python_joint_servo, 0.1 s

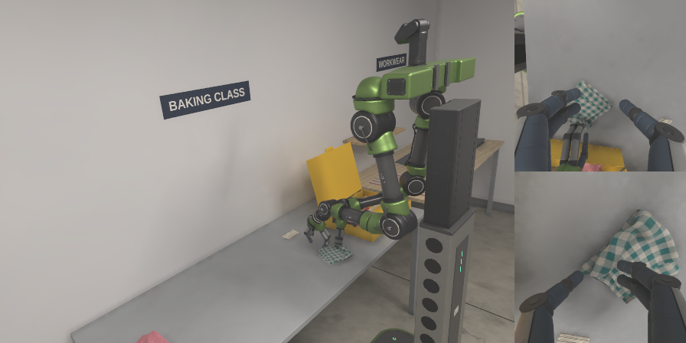R joints -42 1 76 -40 -80 -69, 418 -10 49, 10 10 -99, -54 84 3, 47, tips 0 -33 146, 12 32 146, -12 31 146. L joints -6 -23 112 -11 -46 -151, 399 186 137, 10 -14 -98, 96 27 6, 54, tips 0 36 145, 12 -36 147, -12 -35 146. Torso joints 817. Base. Camera -569 1332 1040, 73 -61 -32, -66 -74 -10
right.servo_j([-0.730, 0.018, 1.330, -0.691, -1.390, -1.209])
right.gripper.move(0.047)
right.move_thumb(0.000, -0.033, 0.146)
right.move_index(0.012, 0.032, 0.146)
right.move_middle(-0.012, 0.031, 0.146)
left.servo_j([-0.099, -0.403, 1.950, -0.189, -0.795, -2.629])
left.gripper.move(0.054)
left.move_thumb(0.000, 0.036, 0.145)
left.move_index(0.012, -0.036, 0.147)
left.move_middle(-0.012, -0.035, 0.146)
torso.move(0.817)
base.move(0.000, 0.000, 0.000)

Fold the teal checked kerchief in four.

right.servo_j([-0.730, 0.030, 1.280, -0.696, -1.359, -1.184])
right.gripper.move(0.048)
right.move_middle(-0.012, 0.032, 0.146)
left.gripper.move(0.055)
left.move_index(0.012, -0.036, 0.146)
left.move_middle(-0.012, -0.036, 0.146)
